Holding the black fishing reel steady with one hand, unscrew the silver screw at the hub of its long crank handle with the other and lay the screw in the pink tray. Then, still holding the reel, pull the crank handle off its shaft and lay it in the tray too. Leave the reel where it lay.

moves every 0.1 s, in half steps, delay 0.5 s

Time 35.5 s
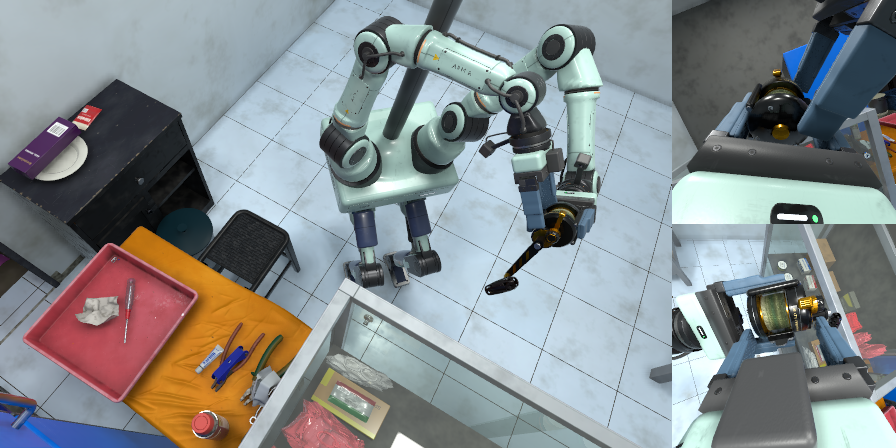C562 R606677352532566432440459431087e530654436 L609677345439461431423550540076e632660447

R387508507511534501500e437496505
R377548495513540500500
R374568489513542500500
R372576488513542500500
R372576488513542500500
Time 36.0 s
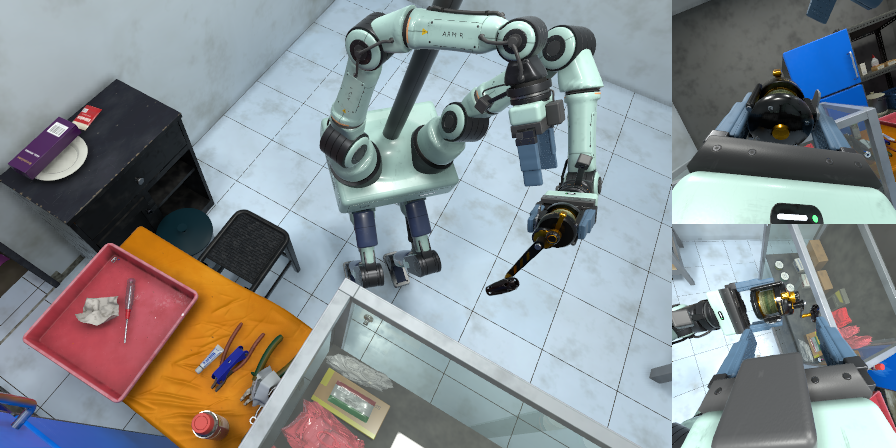C562 R597658362529568432438460433087e525654438 L609677344439461431423551540076e632661447

R371576490515542501500
R373574491515542501500
R375574492514542503500
R374574493513542502500
R374574493513542502500
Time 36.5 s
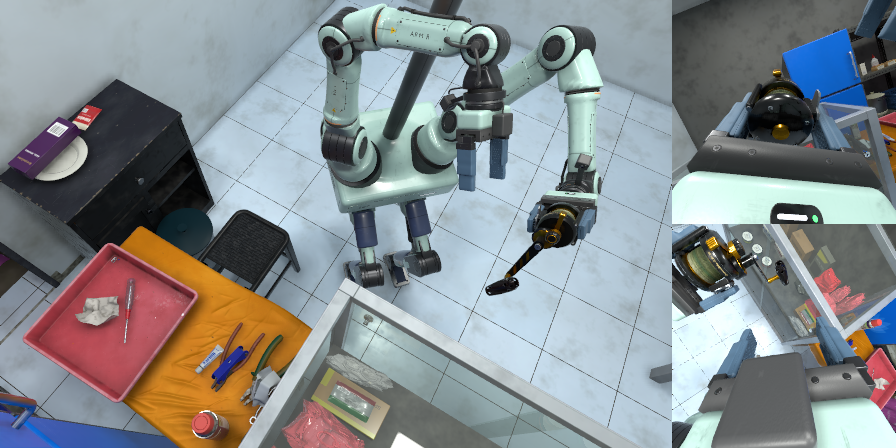C562 R572668361511573433421465449087e511653440 L609677344439461431423551540076e632661447

R374572493513542500500
R376574490513542500500
R378576489513540497500
R382578486512538495500
R386578482511538492500
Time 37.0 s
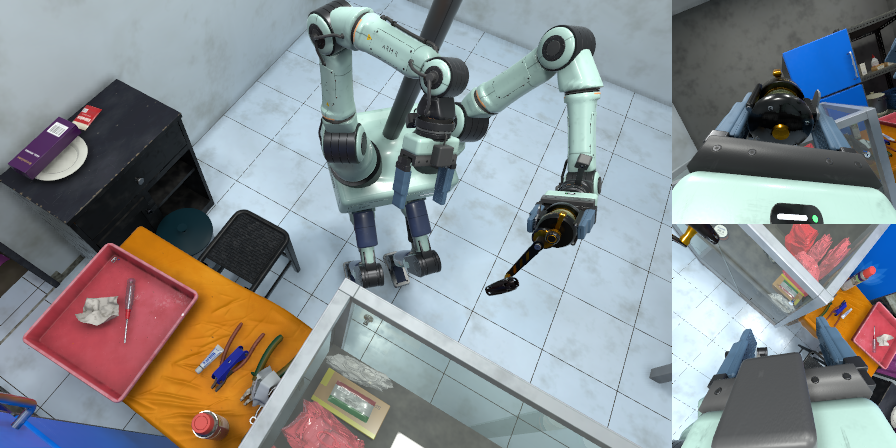C562 R546683358491580440409469472087e505655449 L609677344439461431423551540076e632661447

R389582476507536490500
R394584470506534487500
R399586466504530484500
R404588459501528480500
R409590455500526478500
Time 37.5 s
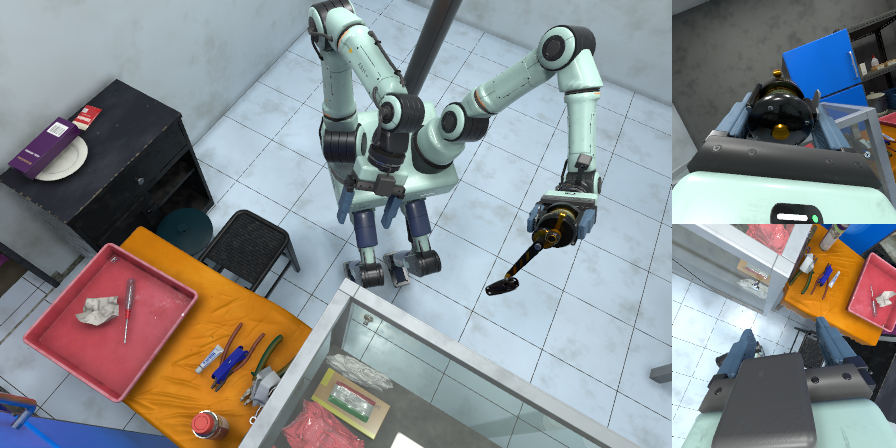C562 R520699356477585452404472496087e505655453 L609677344439461431423551540076e632661447

R413592450497524474500
R417594446495522473500
R419594442493522470500
R422594441493522470500
R423592440493520470500
